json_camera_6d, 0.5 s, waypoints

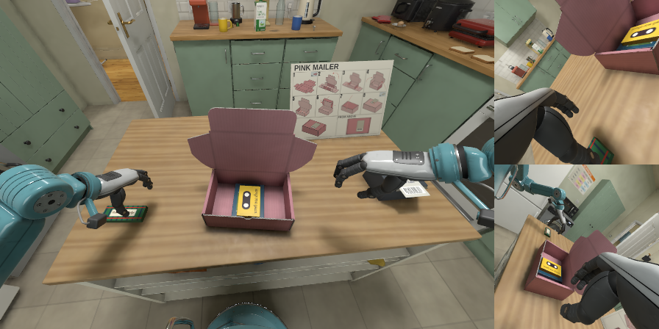R 233 51 403, -22 55 81, -85 -52 11, 38, tips 15 20 124, 21 73 126, 4 73 125. L -306 94 503, -8 63 77, -31 72 -62, 77, tips 16 -1 125, 21 -92 125, 4 -94 126. Base. Head 0 49. Camera 1331, 0 -66 -75
{"right": {"position": [0.233, 0.051, 0.403], "rotation": [-0.479, 0.659, -0.580, -0.848, -0.517, 0.115], "gripper": 0.038, "thumb": [0.015, 0.020, 0.124], "index": [0.021, 0.073, 0.126], "middle": [0.004, 0.073, 0.125]}, "left": {"position": [-0.306, 0.094, 0.503], "rotation": [0.947, 0.289, -0.139, -0.311, 0.722, -0.618], "gripper": 0.077, "thumb": [0.016, -0.001, 0.125], "index": [0.021, -0.092, 0.125], "middle": [0.004, -0.094, 0.126]}, "base": [0.000, 0.000, 0.000], "head": [0.000, 0.849]}

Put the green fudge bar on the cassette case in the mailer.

{"right": {"position": [0.233, 0.051, 0.402], "rotation": [-0.479, 0.659, -0.581, -0.849, -0.516, 0.115], "gripper": 0.037, "thumb": [0.015, 0.020, 0.124], "index": [0.021, 0.073, 0.126], "middle": [0.004, 0.074, 0.125]}, "left": {"position": [-0.379, 0.115, 0.514], "rotation": [0.996, 0.055, 0.071, 0.004, 0.760, -0.650], "gripper": 0.078, "thumb": [0.016, 0.000, 0.125], "index": [0.021, -0.093, 0.125], "middle": [0.004, -0.093, 0.126]}, "base": [0.000, 0.000, 0.000], "head": [0.000, 0.849]}
